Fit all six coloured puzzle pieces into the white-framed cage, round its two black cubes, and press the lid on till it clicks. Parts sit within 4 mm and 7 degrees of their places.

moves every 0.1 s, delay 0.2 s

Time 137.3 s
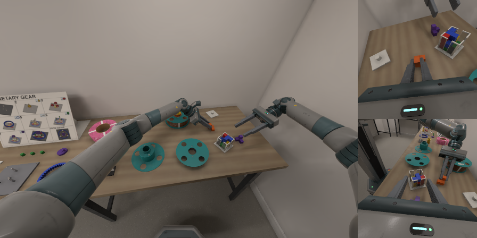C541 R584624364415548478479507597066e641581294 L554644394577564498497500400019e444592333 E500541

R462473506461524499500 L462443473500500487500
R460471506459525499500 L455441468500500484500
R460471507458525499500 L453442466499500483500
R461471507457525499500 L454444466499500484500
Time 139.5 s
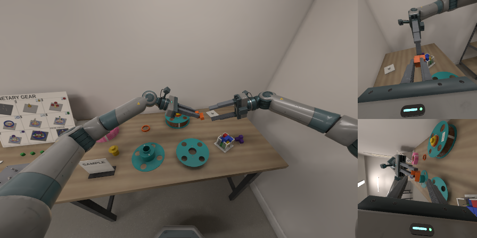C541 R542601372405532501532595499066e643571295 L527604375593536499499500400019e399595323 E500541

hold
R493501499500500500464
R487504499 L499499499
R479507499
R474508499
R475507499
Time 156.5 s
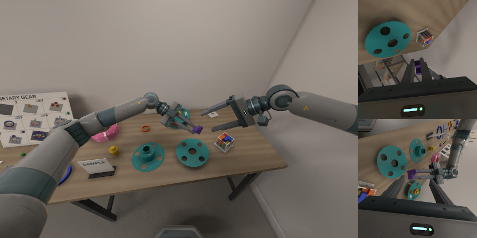C541 R526594347422558525447418522085e651562286 L518613353584546471549458576018e392588323 E500541

R463507498504496506500e484514522 L457489493468482502500
R477506500e488508516 L466491494475486502500
Re493505509 L476493495482490501500
L485495496489494501500
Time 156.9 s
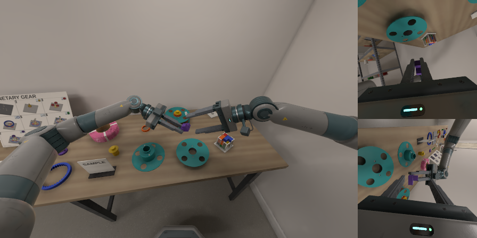C541 R513595346416549523453413514085e646567293 L504609351589538474532491594018e378587315 E500541

R498500499
hold
hold
hold
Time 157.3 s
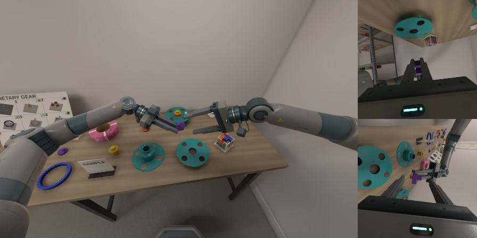C541 R512596347415548523454412514085e645568294 L500608351590537475527501596018e374586312 E500541

hold
hold
hold
R501500499
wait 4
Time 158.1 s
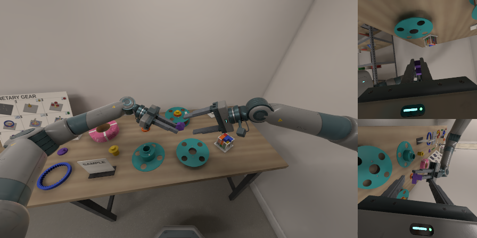C541 R512596347415548523454412514085e645568294 L500608351590537475527501596018e374586312 E500541

R494502501500500501464
R488506503
R481510505
R478512506501500501500
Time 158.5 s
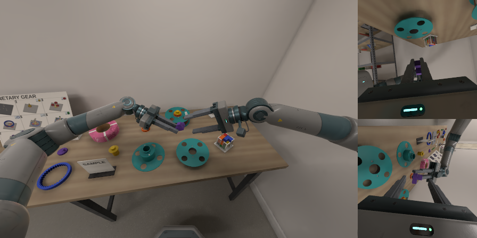C541 R511597347415548523454412514049e644569295 L500608351590537475527501596018e374586313 E500541

R478511505
R482509504
hold
hold
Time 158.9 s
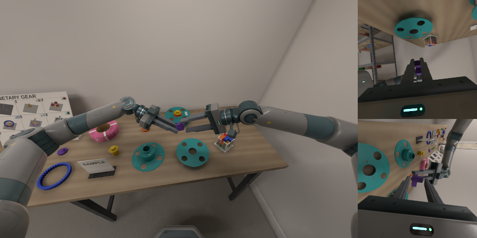C541 R504600349415547523455412513049e640572300 L500608351590537475527501596018e375586312 E500541

R498500499
hold
hold
R499499499500500500486
hold
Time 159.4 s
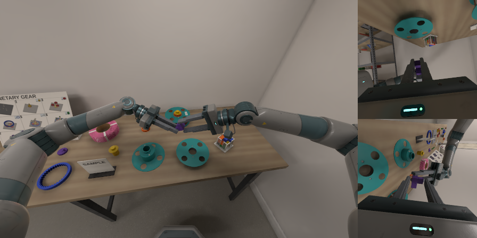C541 R503601350415547523455412513049e639573301 L500608351590537475527501596018e374586312 E500541

hold
R500499499500500500494
hold
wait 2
L500499499500500500511
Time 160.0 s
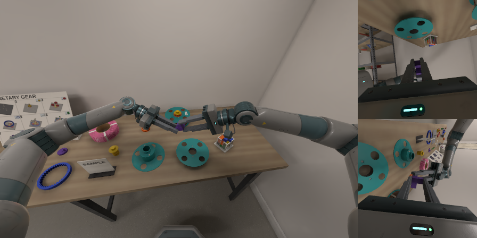C541 R503601350415547523455412513039e639573301 L500608351590537475527501596018e374586312 E500541

hold
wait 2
L497498500
L493496501
L483493503
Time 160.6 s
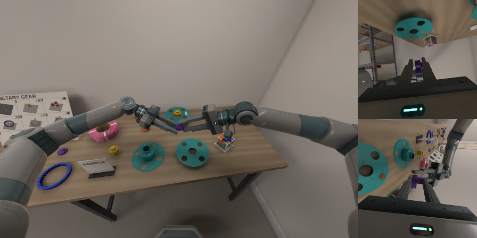C541 R503601350415547523455412513039e639573301 L500608351590537475527501596029e374586312 E500541

L472488506
R502500499499501499500 L463485508
R507502500498502497500e501493500 L460482510
R517505501495505493500 L465485509
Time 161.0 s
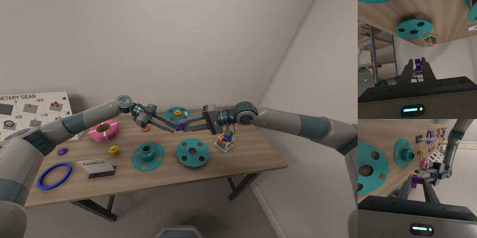C541 R503601350415547523455412513039e639573301 L493606353590537475527501596029e371584310 E500541

R529510503492508487500 L473488506
R544515504487512481500 L483492503
R559520506483516475500 L491495501
R571522507480519470500e505463499
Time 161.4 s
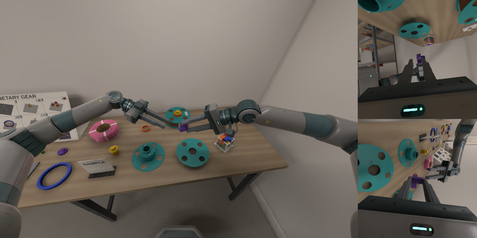C541 R510604351422557525447418523039e641568300 L484602355590537475527501596029e367581308 E500541

R579524507478521467500
R583524506477522465500
R585523506477523464500
R582521504478522465500
